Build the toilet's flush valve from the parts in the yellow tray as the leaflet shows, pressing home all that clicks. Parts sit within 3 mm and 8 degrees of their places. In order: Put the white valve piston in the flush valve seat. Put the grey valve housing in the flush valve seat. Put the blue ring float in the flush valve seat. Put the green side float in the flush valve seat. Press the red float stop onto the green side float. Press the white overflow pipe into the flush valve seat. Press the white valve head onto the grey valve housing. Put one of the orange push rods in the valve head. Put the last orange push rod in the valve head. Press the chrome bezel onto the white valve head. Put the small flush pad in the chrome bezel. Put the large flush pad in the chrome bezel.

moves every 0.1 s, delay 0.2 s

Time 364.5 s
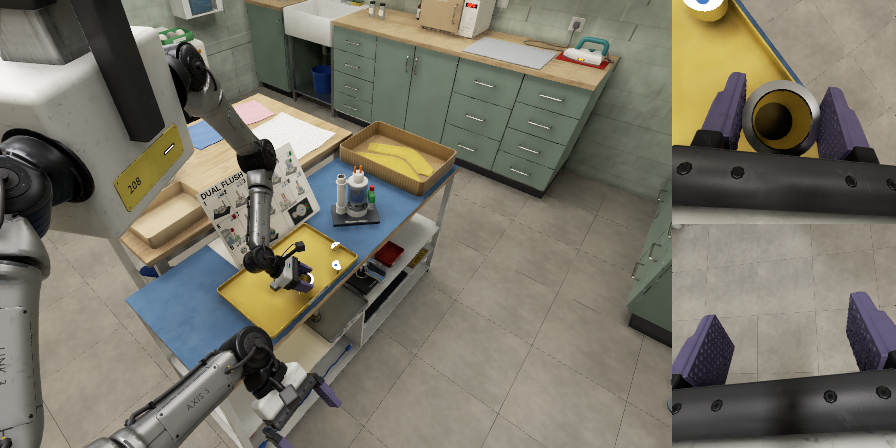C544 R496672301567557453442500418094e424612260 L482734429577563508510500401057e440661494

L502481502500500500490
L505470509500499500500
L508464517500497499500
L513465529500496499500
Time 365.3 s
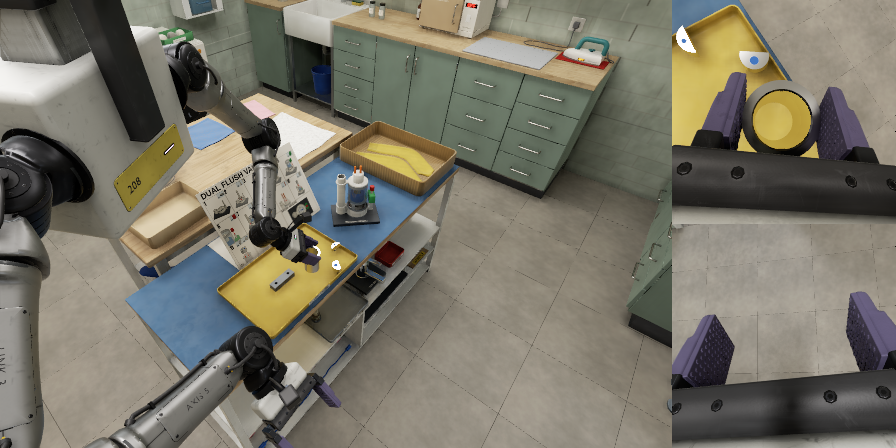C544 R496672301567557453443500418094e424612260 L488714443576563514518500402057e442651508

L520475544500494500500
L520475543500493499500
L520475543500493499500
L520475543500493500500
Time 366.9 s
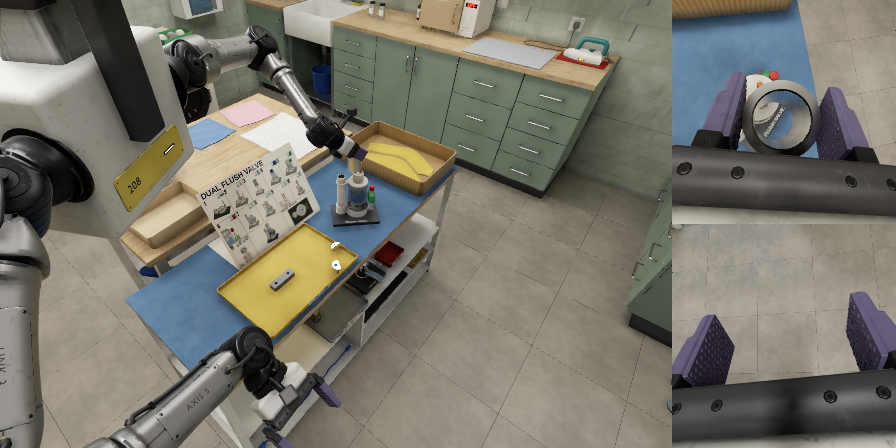C544 R496672301567557453442500418094e424612260 L522669520565563543555500416057e441596544

L503516508
L500512501
L500504499
hold
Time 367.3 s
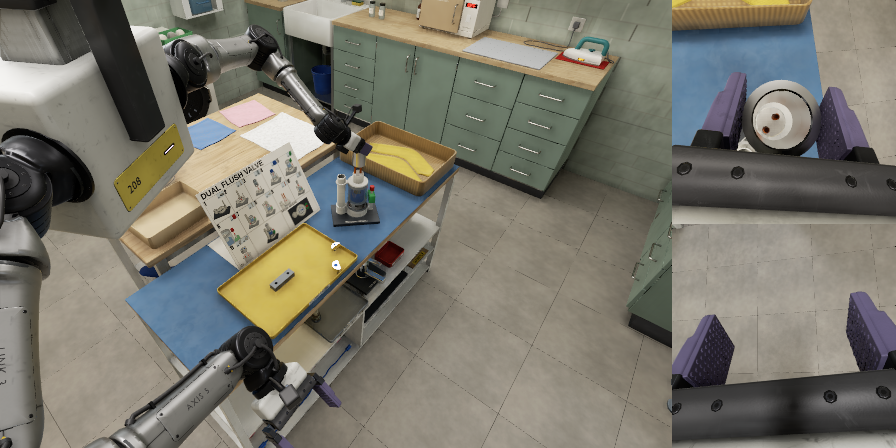C544 R496672301567557453442500418094e424612260 L526673528563563545559500419057e441596544

hold
L500505500
L499511500
L499517500
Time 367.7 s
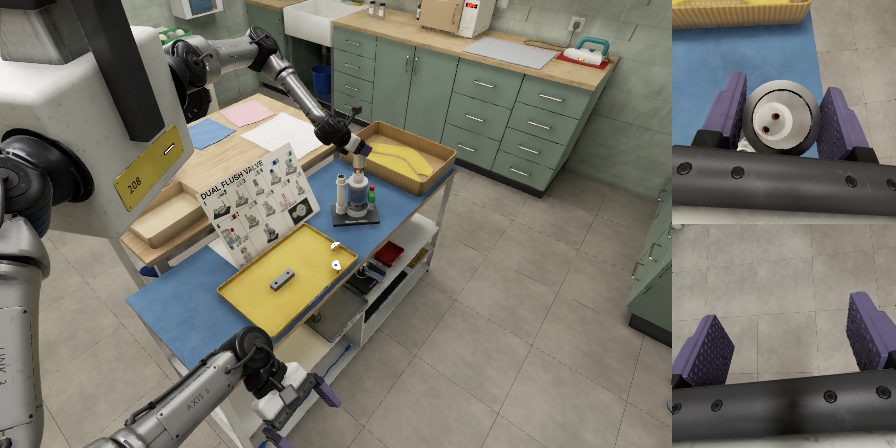C544 R496672301567557453442500418094e424612260 L526674528563563545558500419057e441597544

L500520501
L500518500
L500513500
L500513500
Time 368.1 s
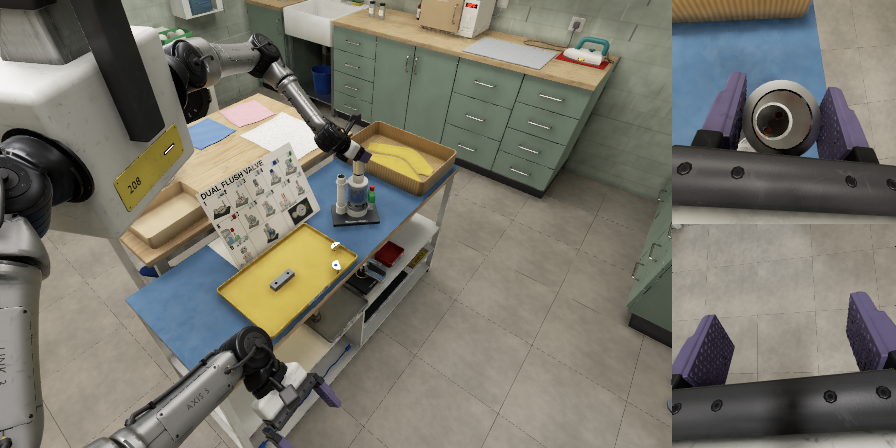C544 R496672301567557453442500418094e424612260 L526681528563563545558500419057e442601543

L500516500
L499517500
L499515500
L500512500
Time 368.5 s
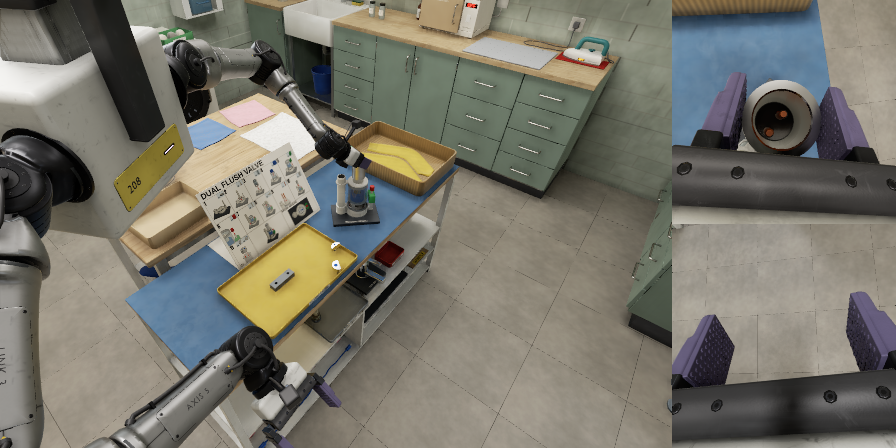C544 R496672301567557453442500418094e424612260 L526688528563563545558500419057e443606541

L500510499e504505497
L499510500
L499513499
L499513499
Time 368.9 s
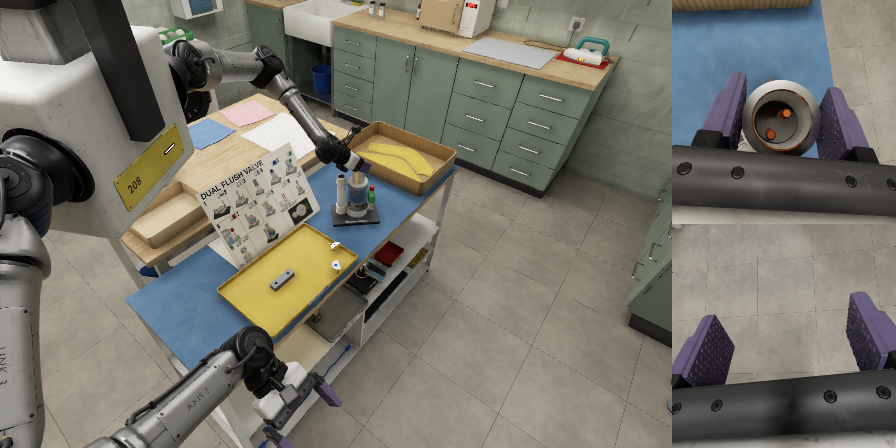C544 R496672301567557453442500418094e424612260 L526691528563562546559500419057e444609540

hold
hold
hold
L498505498
L498501498500500501511
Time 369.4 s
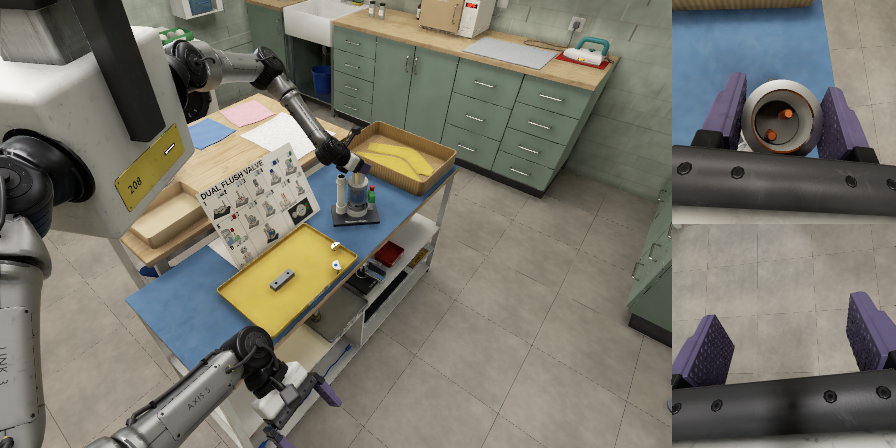C544 R496672301567557453442500418094e424612260 L526692528563562546559500419057e445610539

L499500499
hold
hold
L501498500
